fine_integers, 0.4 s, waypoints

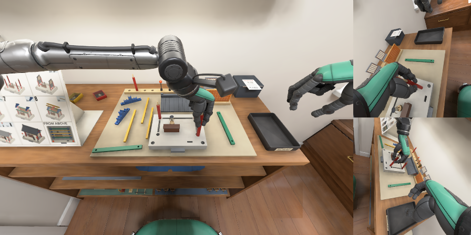R 419 -330 188, 2 1 -100, 64 77 2, 31, tips 15 24 124, 24 69 125, 6 70 125, -10 40 66, -21 39 60. L 441 -75 105, -18 1 -98, -69 71 13, 3, tips 15 -39 124, 24 -56 125, 6 -57 125, -10 -42 56, -22 -42 51. Base. Head 0 33. Camera 195 0 391, 68 0 -73, 0 -100 0
41869,-33026,18779,10700,29398,187,3055,1470,2376,12437,2361,6898,12544,611,6965,12488,-954,3983,6626,-2142,3939,5955,44130,-7469,10471,11253,-27498,-1156,267,1496,-3907,12433,2359,-5639,12524,558,-5708,12509,-998,-4247,5589,-2186,-4157,5066,0,0,0,4,5695

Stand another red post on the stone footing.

41870,-33033,18777,10700,29398,187,3063,1488,2441,12437,2364,6923,12542,610,6997,12489,-958,4028,6576,-2126,3941,5960,44959,-7425,9986,11057,-27414,-835,0,1594,-4856,12107,2313,-5139,12375,629,-5200,12335,-1011,-4272,5582,-2131,-4115,5084,1,-7,-2,-8,5685
